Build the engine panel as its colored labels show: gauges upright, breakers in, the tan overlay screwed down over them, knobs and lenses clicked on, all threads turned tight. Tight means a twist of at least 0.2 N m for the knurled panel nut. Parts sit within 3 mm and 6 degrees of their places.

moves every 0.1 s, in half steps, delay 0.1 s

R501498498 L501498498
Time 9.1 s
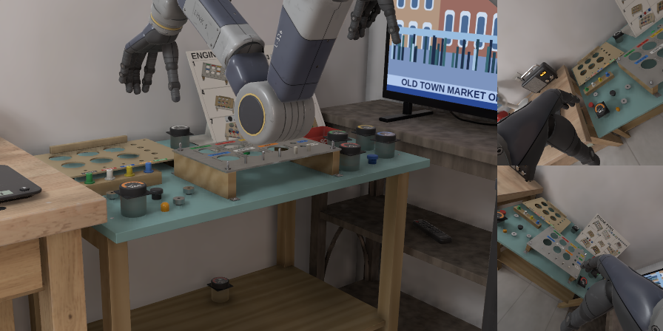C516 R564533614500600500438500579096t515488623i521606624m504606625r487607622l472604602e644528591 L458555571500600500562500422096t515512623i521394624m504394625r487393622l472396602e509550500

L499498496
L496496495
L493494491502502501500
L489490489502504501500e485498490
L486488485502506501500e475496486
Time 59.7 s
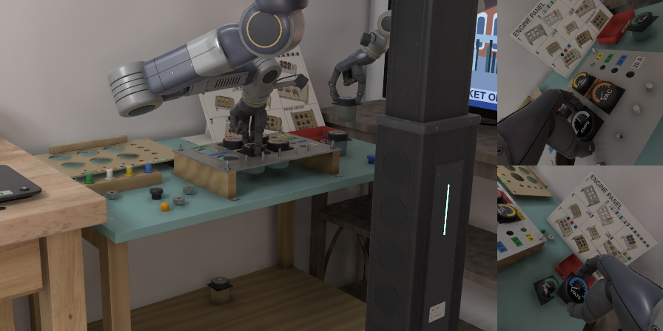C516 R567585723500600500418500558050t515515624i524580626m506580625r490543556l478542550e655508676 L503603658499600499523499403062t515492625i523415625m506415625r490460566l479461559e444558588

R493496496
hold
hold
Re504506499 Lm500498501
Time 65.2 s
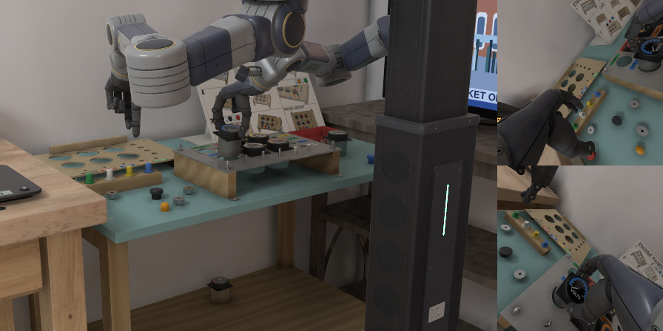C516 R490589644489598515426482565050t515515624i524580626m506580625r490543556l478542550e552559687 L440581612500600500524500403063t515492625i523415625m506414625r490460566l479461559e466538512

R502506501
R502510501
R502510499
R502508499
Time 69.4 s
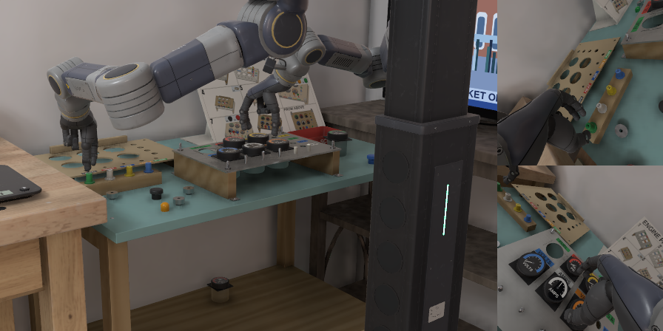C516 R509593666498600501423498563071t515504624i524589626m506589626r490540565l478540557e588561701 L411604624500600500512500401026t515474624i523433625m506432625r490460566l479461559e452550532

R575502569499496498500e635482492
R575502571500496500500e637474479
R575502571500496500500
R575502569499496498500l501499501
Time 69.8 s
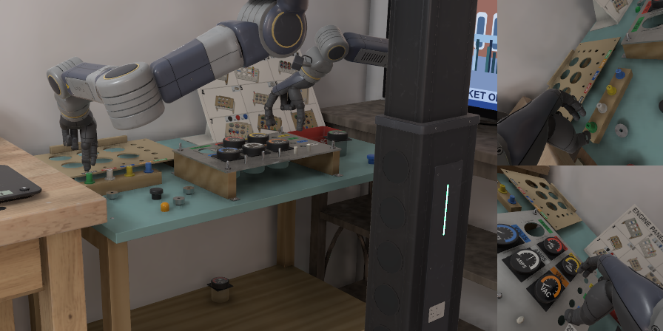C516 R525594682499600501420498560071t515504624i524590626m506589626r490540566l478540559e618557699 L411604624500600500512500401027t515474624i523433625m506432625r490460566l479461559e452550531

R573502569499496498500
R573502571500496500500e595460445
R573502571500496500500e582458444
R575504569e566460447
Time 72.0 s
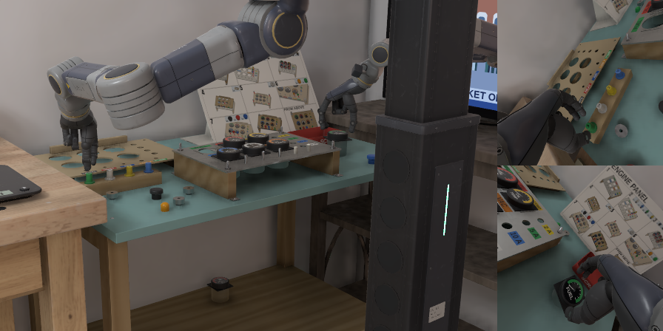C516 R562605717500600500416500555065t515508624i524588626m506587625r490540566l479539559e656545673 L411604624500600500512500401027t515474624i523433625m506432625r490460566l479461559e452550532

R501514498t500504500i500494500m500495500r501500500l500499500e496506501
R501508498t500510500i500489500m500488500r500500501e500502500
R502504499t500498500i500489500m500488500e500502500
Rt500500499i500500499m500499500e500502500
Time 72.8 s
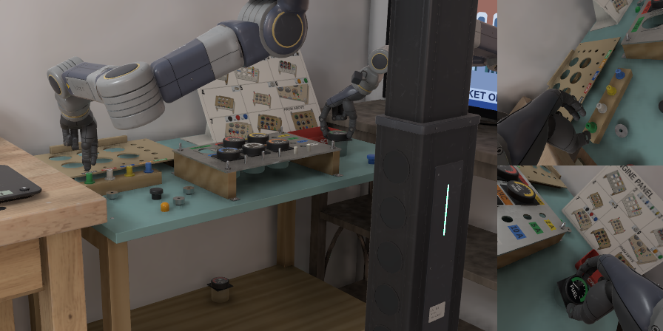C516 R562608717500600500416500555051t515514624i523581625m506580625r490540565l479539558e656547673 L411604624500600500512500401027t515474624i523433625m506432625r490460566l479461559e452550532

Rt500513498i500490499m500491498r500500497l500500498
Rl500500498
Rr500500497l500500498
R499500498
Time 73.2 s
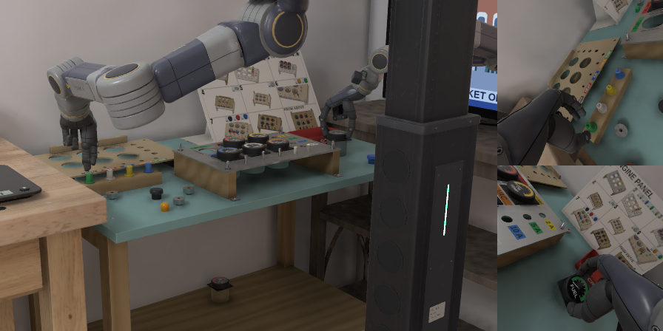C516 R562608717500600500416500555050t515515624i524580625m506580625r490540561l479540555e656547673 L411604624500600500512500401027t515474624i523433625m506432625r490460566l479461559e452550531

Rt501515498i499492499r500501497l500501498
hold
hold
R501482498r500501498l500501498
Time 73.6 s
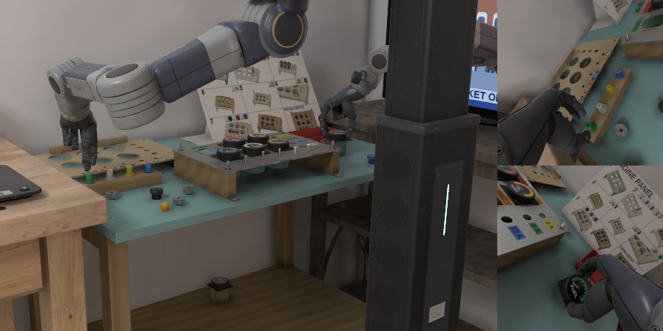C516 R562608717500600500416500555050t515515624i524580625m506580625r490541558l479541553e655547673 L411604624500600500512500401027t515474624i523433625m506432625r490460566l479461559e452550531

R498460494502500501500
R487436489502498501500
R471424479502496501500m500493499r499502499e493464527
R451428464502494501500e480468541
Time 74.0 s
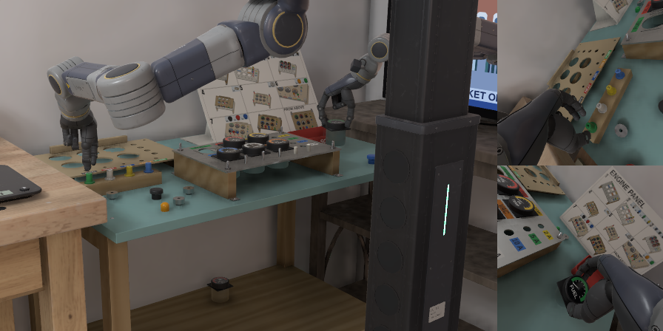C516 R560598715500600501416499554050t515515624i524580625m506580625r490542556l478541551e656543674 L411604624500600500512500401027t515474624i523433625m506432625r490460566l479461559e452550531

R433440452502492501500e465484553
R421456445505492503500e449494564
R418470442505492503500
R415476440505492503500
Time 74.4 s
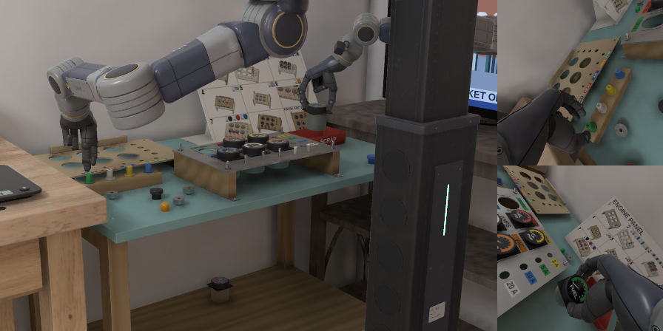C516 R544587705498600504413497549050t515515624i524580625m506580625r490543556l478541551e649539685 L411604624500600500512500401027t515474624i523433625m506432625r490460566l479461559e452550531

R415480438505492503500
R415480438503492503500e397502564
R415478440503492503500e387496556
R415480438505490503500e380496547
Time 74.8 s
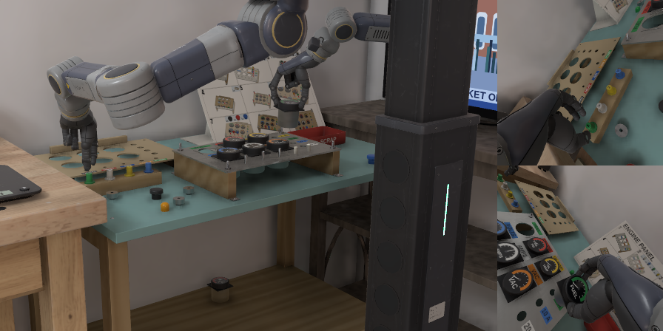C516 R524582692496600506410494543050t515515624i524580625m506580625r490543556l478541551e628540700 L411604624500600500512500401027t515474624i523433625m506432625r490460566l479461559e452550531

R415480438505490505500e377494534
R415478438505492505500e373490522
R415478438505492503500e373488512 L502498499
R417482438505490503500t502515498e377490498
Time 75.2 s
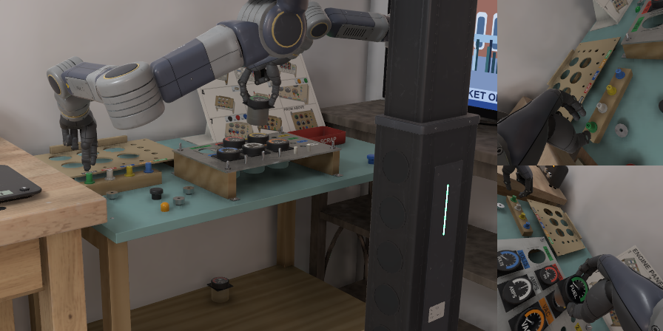C516 R505578678493599510408490537050t515515624i524580625m506580625r490543556l478541551e601539709 L411604624500600500512500401027t515474624i523433625m506432625r490460566l479461559e452550531

R417484440505492503500e385486490
R420498441503492503500e395496479
R425516446503492503500e410508473
R445540459503494503500e440518477
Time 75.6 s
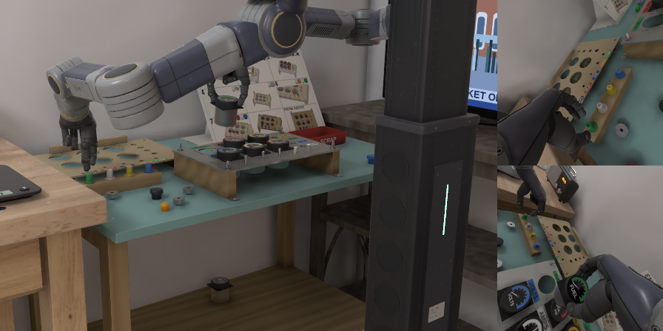C516 R485577665491599512406488531050t516515624i524580625m506579625r490543556l478541551e574536706 L411604624500600500512500401027t515474624i523433625m506432625r490460566l479461559e452550531

R466554474
R484552488501498502500
R497540497501498502500
R504520499501498502500
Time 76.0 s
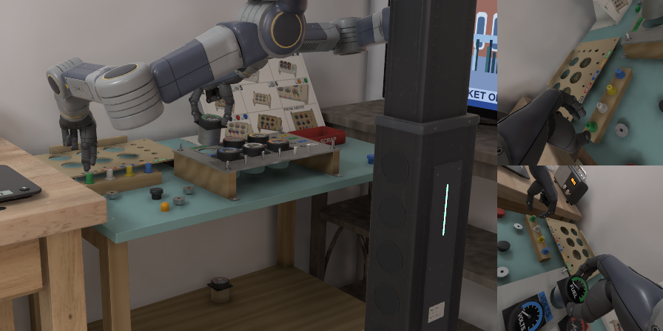C516 R478586660490599514405487528050t516515624i524580625m506579625r490543556l478541551e565542702 L411604624500600500512500401027t515474624i523433625m506432625r490460566l479461559e452550531

R504504499
hold
hold
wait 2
R504496501
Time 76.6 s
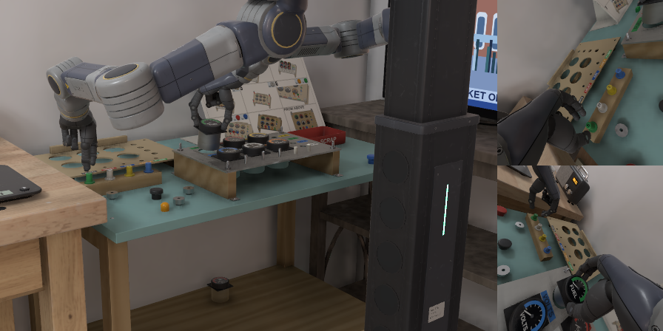C516 R478589660490599514405486527050t516515624i524580625m506579625r490543556l478541551e565543702 L411604624500600500512500401027t515474624i523433625m506432625r490460566l479461559e452550531

hold
hold
R504498499
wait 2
R504500501502498499500
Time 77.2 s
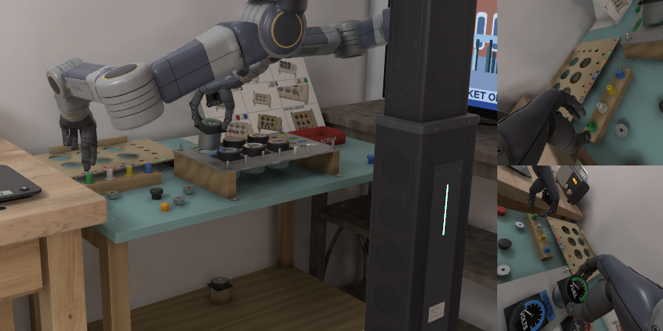C516 R478589660490599514405486527050t516515624i524580625m506579625r490543556l478541551e566543702 L411604624500600500512500401027t515474624i523433625m506432625r490460566l479461559e452550531

R504504501502496499500
R502508501502496499500
R502510501
R504508499
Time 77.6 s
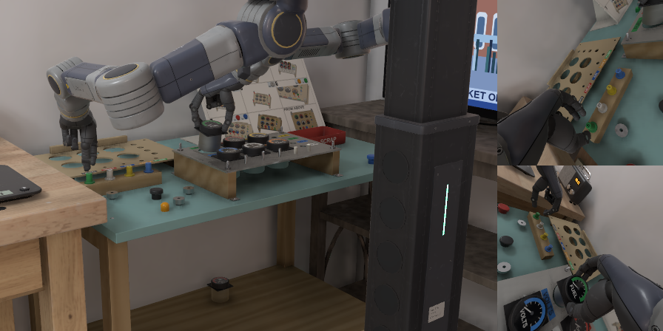C516 R478591661490598515404486525050t516515624i524580625m506579625r490543556l478541551e566544702 L411604624500600500512500401027t515474624i523433625m506432625r490460566l479461559e452550531

R502508499497500497500
R501508502495500495500e501494502
R499506504495500495500
R498506507492500494500
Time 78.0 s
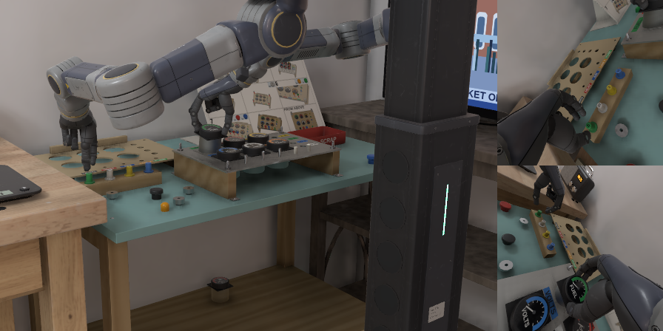C516 R478593661492599513404489525050t516515624i524580625m506579625r490543556l478541551e566544702 L411604624500600500512500401027t515474624i523433625m506432625r490460566l479461559e452550531

R498506507490500494500
R500508506492500494500
R499508504493500496500
R499508502493500496500t500515498
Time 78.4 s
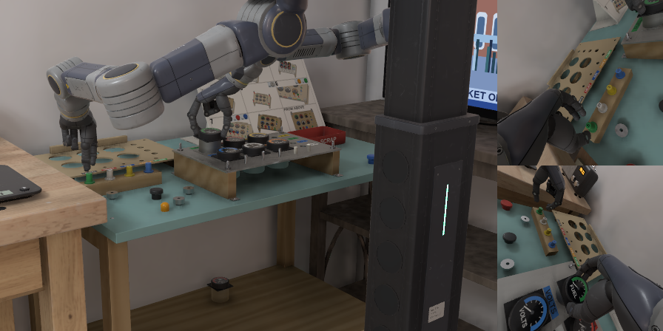C516 R477595662497600506403496526050t516515624i524580625m506579625r490543556l478541551e567544702 L411604624500600500512500401027t515474624i523433625m506432625r490460566l479461559e452550531

R501508504493500496500
R501506504495500495500
R501508502
R502508499
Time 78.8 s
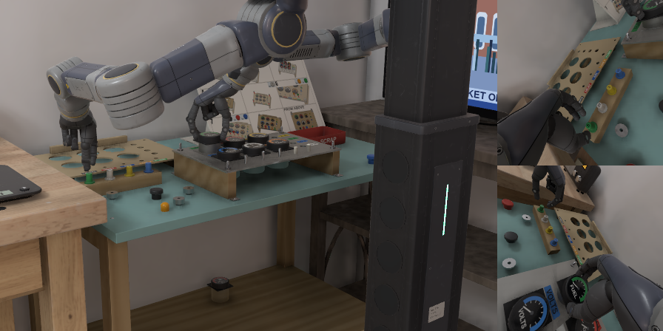C516 R477597663501600501403501526050t515515624i524580625m506579625r490543556l478541551e567545702 L411604624500600500512500401027t515474624i523433625m506432625r490460566l479461559e452550531

R504510499
R504510499
R502508499
R502508499
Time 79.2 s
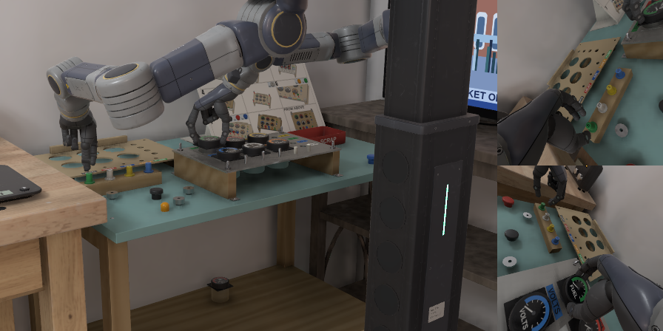C516 R477600663501600501403501526050t515515624i524580625m506579625r490543556l478541551e567547701 L411604624500600500512500401027t515474624i523433625m506432625r490460566l479461559e452550531

R504510499
R504508499
R502508499e498498501
hold
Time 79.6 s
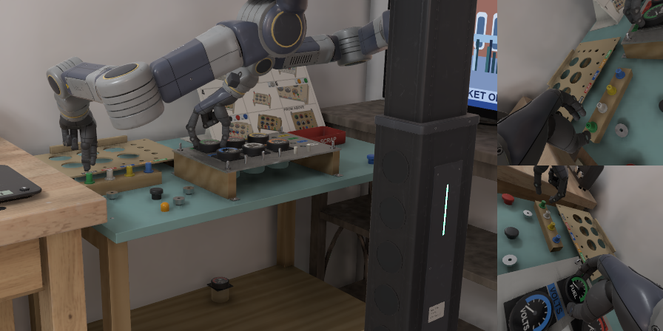C516 R477602663501600501403501526050t515515624i524580625m506579625r490543556l478541551e567548701 L411604624500600500512500401027t515474624i523433625m506432625r490460566l479461559e452550531

hold
hold
Rt500508499i500496499m500496499 L502508499t500498500
Rt499500500i500499500m500499500 L504518501t500493499i500502500m500502500r500500499l500500499
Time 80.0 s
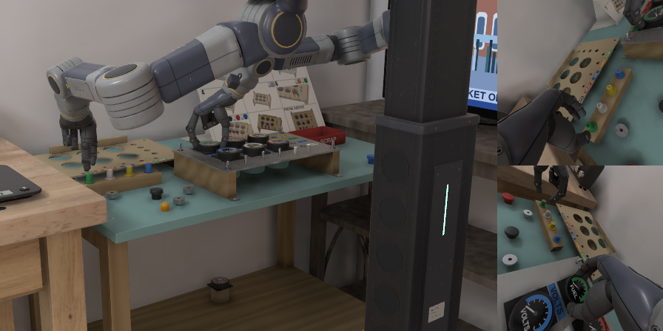C516 R477603663501600501403501526050t515515624i524580625m506579625r490543556l478541551e567547701 L411604624500600500512500401027t515474624i523433625m506432625r490460566l479461559e452550531

Rt500498500i500501500m500502500 L504524501t500498500i500499500m501500500r500499500l500500501
Rt500498500i500503500m500503500 L502524499t500494498i500503499m500503499r500500499l500500499
Rt500497500i500504500m500504500 L502520499t500501500i500502500m500502500r500500501l500500501
Rt500495500i500505500m500504500r500499502l500499501 L504516499t500498500i500501500m500501500r499500500l500500499
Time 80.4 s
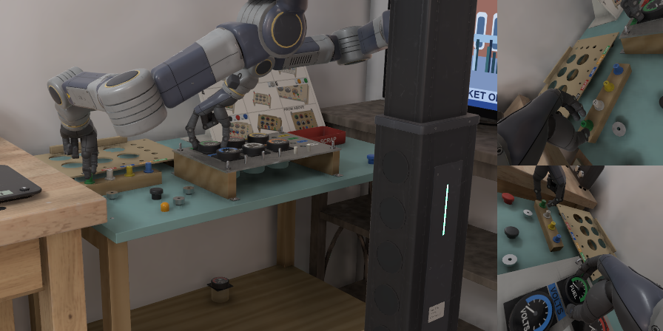C516 R477603663501600501403501526055t515512624i524582625m506582625r490543556l478541551e567547701 L411610624500600500512500401019t515469623i523434625m506434624r490460565l479461559e453553532

Rt500496500i500503500r501497503l501498505 L502510499t500501501i500500501m500501501r500500501l500500501
Rt500498500r500499505l500499504 L502504499t500498501i500503501m500504501
Rr500499503l500499503 Lt500498500
Rr499501505l501499504 Lt500496500i500505500m500505500
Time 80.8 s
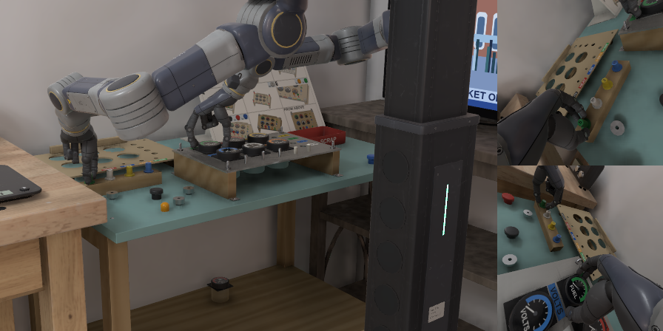C516 R477603663501600501403501526062t515508624i524585625m506585625r490541560l478540555e567547701 L411612624500600500512500401017t515468624i523436626m506437626r490460566l478461560e453555533

Rr500499505l501499504 Lt500496500i500506499m500506499
Rr500499505l501500504 Li500506500m500506500
Rr500500502 Lt500502500i500505500m500501499
Rr500500501 Li500505500m500500499
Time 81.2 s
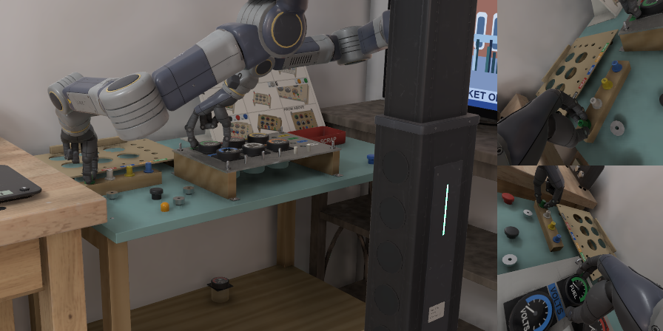C516 R477603663501600501403501526062t515508624i524585625m506585625r490540565l479539559e567547701 L411612624500600500512500401010t515467625i524442626m506441627r490460566l478461560e453555533

L502496499t500495499i500502499m500504498
R504484501 L502482499t501489497i499504498m500507498r500500498l500500498e494486500
R505468503 L504464499t501486497i499505498m500508498r500500497l501500497e491476496
R515458508 L506444500t501491497i499505498m500505498e490472494
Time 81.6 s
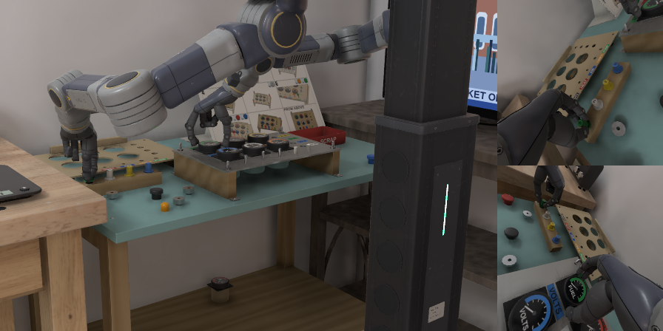C516 R477602663501600501403501526062t515508624i524585625m506585625r490540566l479539560e567547701 L411611624500600500512500401007t515466624i524444625m506443625r490460566l478461560e453553532

R530456519 L509430504t501490497i499506498r500500497l501499497e490468494
R551458536 L527422513t501490497m499505498r500500497e489462497
R570464549 L546424525r500500497l501500498e487460499
R580470557 L566442538r500500497l500500498e485466506
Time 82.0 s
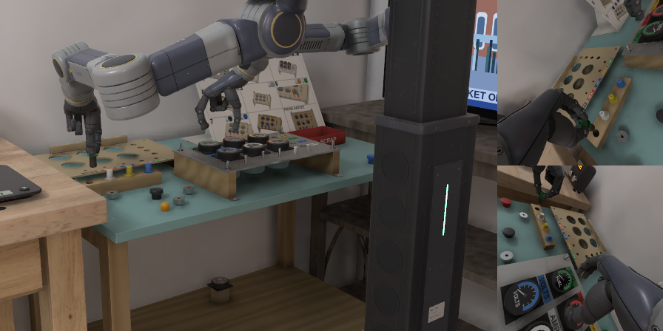C516 R485591669501600501403500526062t515508624i524585625m506585625r490540566l479539560e574542705 L415595626500600500512500401006t515465624i524444625m506444625r490460561l479460555e451546531

R582476558498500501500 L582460548l500500498e485478512
R580478559 L589478552r500499497l500500498e481482522
R580480559 L591490552e479486529
R583480560 L591494552l500499498e476490540
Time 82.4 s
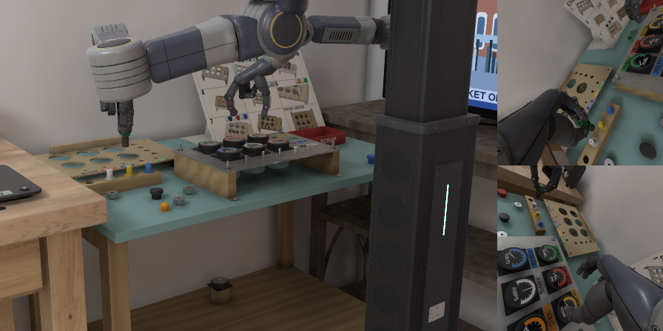C516 R503586682500600501403500526062t515508624i524585625m506585625r490540566l479539560e597539709 L433587636500600500512500401006t515465624i524444625m506444625r491460558l479460553e448540533

R583480560 L591496552r499499498e473492547
R583480560 L591496554502502499500e472496557
R582480558 L591494554r499499499l500499499e472496570
R583480560 L591494552r500498499
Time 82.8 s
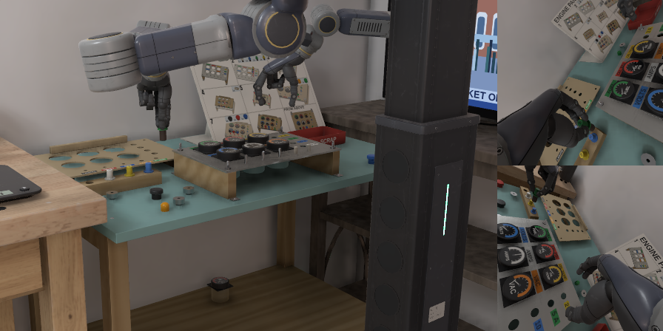C516 R519582694500600501403500526062t515508624i524585625m506585625r490540566l479539560e621537704 L450587647500600500511500401006t515465624i524444625m506444625r490459556l479459551e442538543

R581480561 L591496552
R581482561e570498454 L593496551
R580486557e562500454 L591496552
R572494551e547506460 L591494552
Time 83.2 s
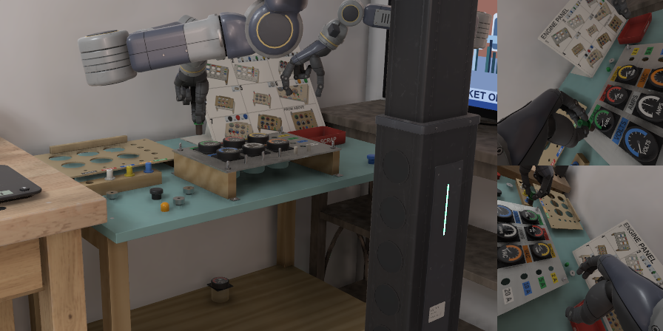C516 R537578708500600500403500526062t515508624i524585625m506585625r490540566l479539560e639536694 L470586659500600501511501401006t515465624i524444625m506444625r490457556l478459551e437539562

R560504544e533512468 L591494552
R541514530500500500500e522514475 L589496552
R523520515 L589496550
R509514504 L590496550e537500612
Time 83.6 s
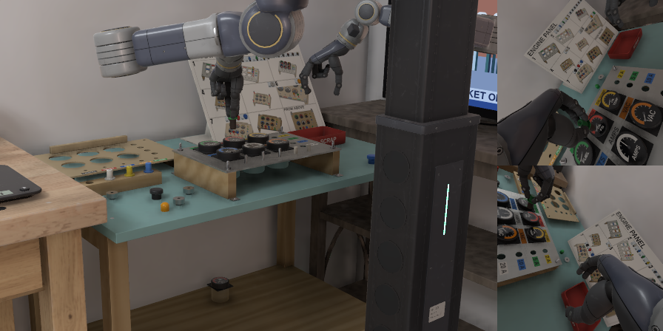C516 R550580718500600500403500526062t515508624i524585625m506585625r490540566l479539560e648538686 L493585672500600500511500401006t515465624i524444625m506444625r490457556l478459551e438539588

L590498550e544494608
L589502550e552498600
L586510549e557504588
L573524540500502500500
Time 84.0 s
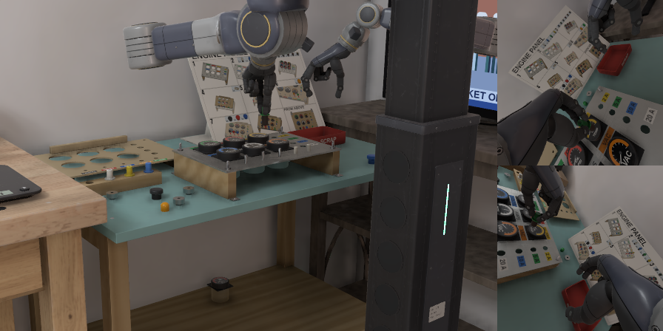C516 R551581718500600500403500526062t515508624i524585625m506585625r490540566l479539560e648539685 L513585684500600500511500401006t515465624i524444625m506444625r490457556l478459551e448539612

L555538526t500489497
L531538514t501487496i498507497m500506497
L509532504t500489497i498506498m500505498
L499518498502500499500t501490497
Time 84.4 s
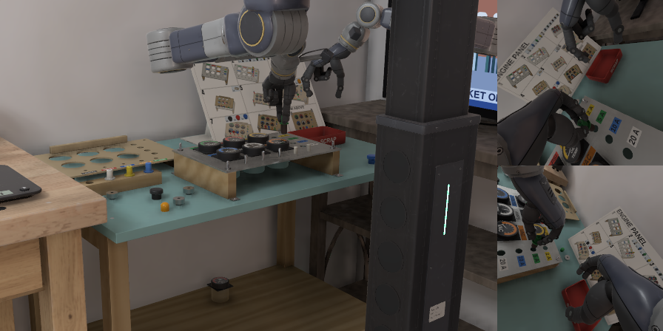C516 R551581718500600500403500526062t515508624i524585625m506585625r490540566l479539560e648539685 L523593690500600500510500401005t515465624i524444625m506444625r490457556l478459551e458543623

Li499505498
hold
hold
hold
